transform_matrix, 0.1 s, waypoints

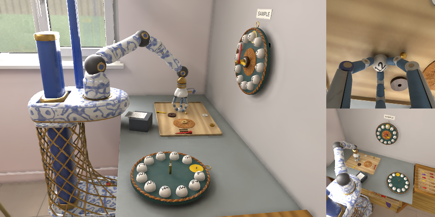R 566 200 24, 0 0 -100, -34 -94 0, 32, tips 0 -26 146, 21 12 146, -19 10 146. Base. Camera 259 -1326 660, 11 92 -38, 99 -11 3
matrix: 0.939 -0.344 0.001 0.566 -0.344 -0.939 0.004 0.200 -0.001 -0.004 -1.000 0.024; gripper: 0.032; thumb: 0.000 -0.026 0.146; index: 0.021 0.012 0.146; middle: -0.019 0.010 0.146
base: 0.000 0.000 0.000

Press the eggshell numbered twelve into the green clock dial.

matrix: 0.937 -0.349 0.006 0.566 -0.349 -0.937 0.003 0.200 0.004 -0.004 -1.000 0.024; gripper: 0.015; thumb: 0.000 0.001 0.133; index: -0.010 -0.006 0.125; middle: 0.012 -0.007 0.125
